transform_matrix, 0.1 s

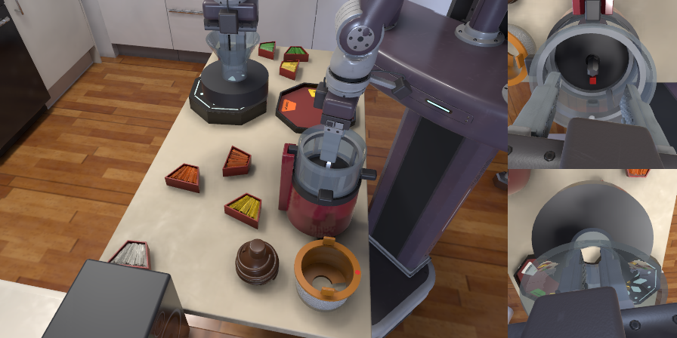R 360 -259 305, -1 0 -100, 76 -66 -1, 18. L 292 -27 220, 0 0 -100, -84 -54 0, 66. Base. Camera 709 297 678, -40 -56 -72, -81 58 0
right matrix: 0.655 0.756 -0.008 0.360 0.756 -0.655 0.001 -0.259 -0.005 -0.007 -1.000 0.305; gripper: 0.018
left matrix: 0.541 -0.841 0.000 0.292 -0.841 -0.541 -0.004 -0.027 0.003 0.003 -1.000 0.220; gripper: 0.066
base: 0.000 0.000 0.000

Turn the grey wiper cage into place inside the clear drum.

right matrix: 0.655 0.756 -0.009 0.360 0.756 -0.655 0.000 -0.259 -0.005 -0.007 -1.000 0.305; gripper: 0.022
left matrix: 0.542 -0.841 0.000 0.293 -0.841 -0.542 -0.007 -0.028 0.006 0.003 -1.000 0.200
